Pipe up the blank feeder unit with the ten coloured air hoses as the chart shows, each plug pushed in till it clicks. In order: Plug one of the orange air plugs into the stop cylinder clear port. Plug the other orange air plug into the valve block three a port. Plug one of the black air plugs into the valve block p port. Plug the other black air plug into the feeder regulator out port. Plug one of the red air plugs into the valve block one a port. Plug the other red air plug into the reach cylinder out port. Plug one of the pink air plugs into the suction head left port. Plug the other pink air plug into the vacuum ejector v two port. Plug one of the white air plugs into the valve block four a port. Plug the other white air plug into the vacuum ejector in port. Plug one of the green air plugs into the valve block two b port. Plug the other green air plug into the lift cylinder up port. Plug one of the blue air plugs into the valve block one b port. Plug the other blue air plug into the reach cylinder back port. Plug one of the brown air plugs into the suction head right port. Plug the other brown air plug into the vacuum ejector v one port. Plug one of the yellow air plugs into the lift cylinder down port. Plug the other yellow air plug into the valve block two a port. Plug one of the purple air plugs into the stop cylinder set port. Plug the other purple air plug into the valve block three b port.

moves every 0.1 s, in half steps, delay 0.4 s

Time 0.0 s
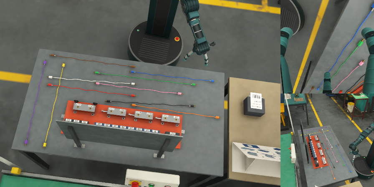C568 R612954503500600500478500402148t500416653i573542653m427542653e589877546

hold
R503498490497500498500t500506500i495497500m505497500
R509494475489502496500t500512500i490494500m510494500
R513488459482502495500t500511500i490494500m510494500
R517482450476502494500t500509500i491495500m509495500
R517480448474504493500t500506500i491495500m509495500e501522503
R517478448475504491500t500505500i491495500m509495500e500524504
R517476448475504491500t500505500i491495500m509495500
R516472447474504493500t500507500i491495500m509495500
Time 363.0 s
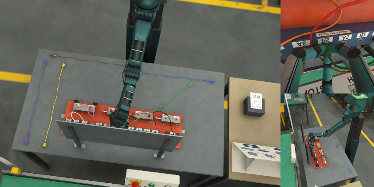C568 R491964379526595480576467444008t500488652i510506652m489506652e505902443

R504504497
R503498499
R503496499
hold
R503496499
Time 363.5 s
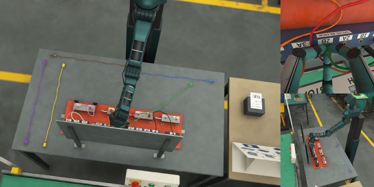C568 R491964379526595481576468443008t500488652i510506652m489506652e505902444

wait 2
R503502499
R503506499t500526484i469482475m531482475
R503508499t500518489i477487483m523487483
Rt500503497i494496495m507496495
Rt500493500i506503499m495503499
Rt500492501i508505500m493504500
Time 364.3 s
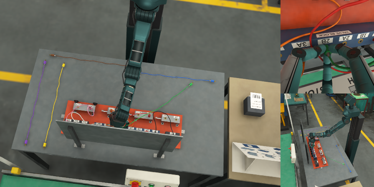C568 R491964379526595481576468443008t500488652i510506652m489506652e505902444

Rt500491501i508505501m492505501
Rt500491502i505503501m495503501
Rt500491503i501501501m499501501
Rt500492503
Rt500491503
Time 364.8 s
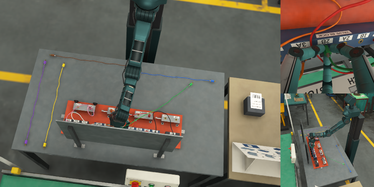C568 R492964378526595481576467444018t500484651i516509652m484509652e505902444

Rt500491504
Rt500491504
Rt500490504
R496504503t500487504i502501500m498501500
R492486507t500486504
R487468511500500500500
R484452512492500502500t500496501
R485444515481500505500t500506498
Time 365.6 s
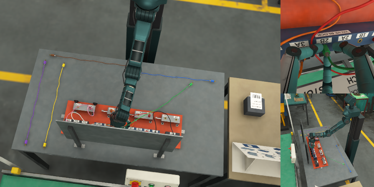C568 R492964378526594480576467444024t500481651i519511653m482511653e505902444

R487448516471502507500t500508498
R490452515466502508500
R490448513465502510500t500503499
R488440514465504510500
R494438515464508507500
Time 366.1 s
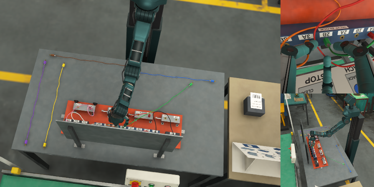C568 R488953380524593471577464447033t500472654i520512653m480512653e505910451

R504444518463510505500
R529462530466514499500
R553482545468518491500
R567500553473518483500
R569510552479518477500
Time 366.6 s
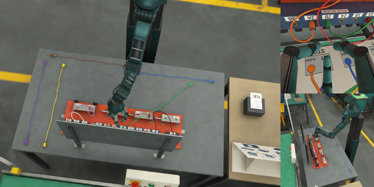C568 R486937383514580441578454457030t500476652i520512653m480512653e507920464

R565516548484518471500
R560518545488518468500
R554516539492516466500
R549514536494514465500
R545514534497514464500
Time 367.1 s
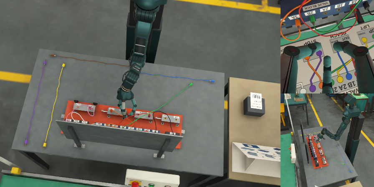C568 R501934395511561421563435458030t500476652i520512653m480512653e515930485

R543512531497514464500
R539512529499514465500
R537510528502512464500
R536510527504512463500
R534508526506512464500
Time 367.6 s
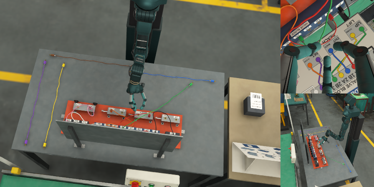C568 R515938405516551416533417455030t500476652i520512653m480512653e518933500

R532508525509512464500
R531508522510510465500
R531508522512510466500
R531508522514510467500
R530508521514510467500
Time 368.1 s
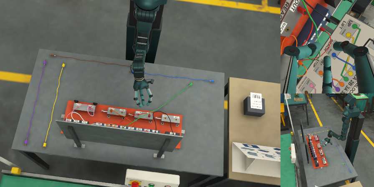C568 R525940412521547415498413451030t500476652i520512653m480512653e519933509

R528508520516510468500
R528508520518510467500
R528508520518510467500
R528506520519510470500
R528506520521510470500
